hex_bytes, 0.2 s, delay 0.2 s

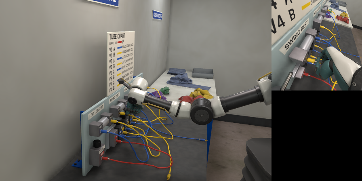R -33 473 1206, -42 91 -2, 33 17 93, 0, tips 15 44 106, 18 59 108, 7 45 63, -10 43 56, -22 42 51. Base. Camera 1510, 1 26 96, 100 -3 0

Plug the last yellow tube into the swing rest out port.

8277F081B8028087FFFFA800800800800800800800800800800800800800800800800800800
